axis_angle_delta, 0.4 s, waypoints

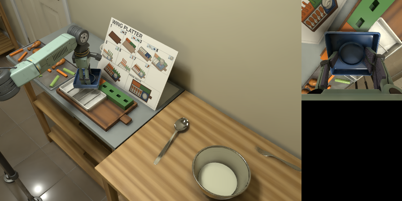R 598 -332 84, 1 1 -100, -76 -65 -1, 73. Base. Camera 28 -1244 1035, 51 45 -74, 66 -75 0

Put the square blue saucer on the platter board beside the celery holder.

position: -4.2 -13.9 0.7; rotation: -0.02 0.01 -1.00 29.4; gripper: 6.5
base: 0.0 0.0 0.0
